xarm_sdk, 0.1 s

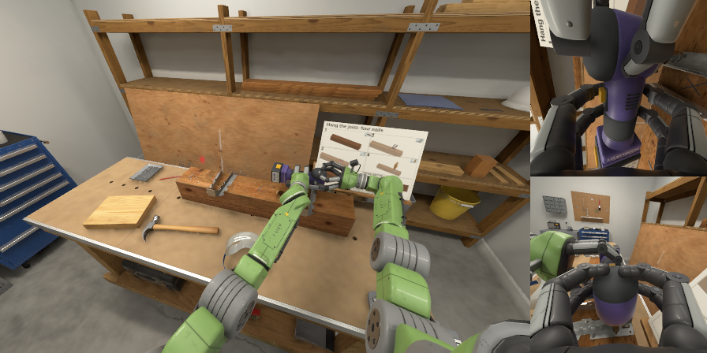R 703 -253 259, 47 88 -5, 88 -47 10, 9, tips 19 -18 129, 18 7 124, -18 32 138, -18 -41 140. L 725 -196 227, 89 -33 -31, -32 2 -95, 44, tips 18 38 146, 18 -22 145, -18 -25 145, -18 31 145. Base. Camera 114 -1 709, 78 -4 -62, -5 -100 0
right.set_servo_cartesian([702.9, -252.9, 258.7, 117.2, -83.3, 124.6])
right.set_gripper_position(60)
right.move_thumb(18.9, -17.9, 129.0)
right.move_index(18.4, 7.0, 124.3)
right.move_middle(-18.4, 31.9, 138.4)
right.move_ring(-18.4, -40.7, 140.3)
left.set_servo_cartesian([725.0, -196.2, 226.9, -107.9, -4.8, -108.5])
left.set_gripper_position(300)
left.move_thumb(18.2, 38.0, 146.0)
left.move_index(18.4, -22.5, 145.0)
left.move_middle(-18.4, -24.7, 145.4)
left.move_ring(-18.4, 31.3, 145.3)
base.move(0.0, 0.0, 0.0)

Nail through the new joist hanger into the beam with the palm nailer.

right.set_servo_cartesian([703.4, -255.8, 235.6, 121.4, -82.9, 120.2])
right.set_gripper_position(48)
right.move_thumb(18.5, -18.1, 129.7)
right.move_index(18.4, 5.2, 123.0)
right.move_middle(-18.4, 8.9, 130.1)
right.move_ring(-18.4, -7.3, 130.1)
left.set_servo_cartesian([725.3, -200.0, 227.9, -108.0, -5.9, -108.6])
left.set_gripper_position(199)
left.move_thumb(18.9, 7.5, 137.2)
left.move_index(18.4, 10.8, 128.6)
left.move_middle(-18.4, 11.4, 127.9)
left.move_ring(-18.4, -12.0, 127.3)
base.move(0.0, 0.1, 0.0)
